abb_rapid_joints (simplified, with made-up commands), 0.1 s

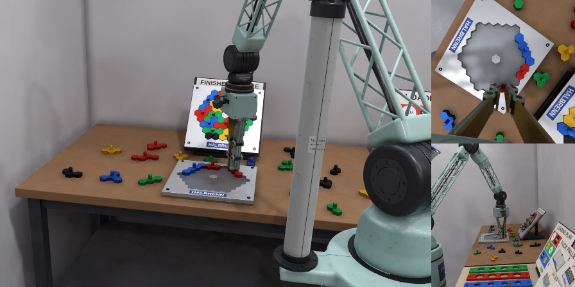R joints -35 34 118 0 28 -81, 568 379 51, 0 0 -100, 90 43 0, 11. Torso joints 93. Base. Camera -827 306 609, 94 9 -34, 12 -99 5
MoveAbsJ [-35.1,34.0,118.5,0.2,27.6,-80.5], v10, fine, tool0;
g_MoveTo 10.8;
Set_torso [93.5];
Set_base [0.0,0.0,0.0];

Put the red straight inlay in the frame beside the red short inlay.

g_MoveTo 21.1;
Set_base [0.0,-0.2,0.0];
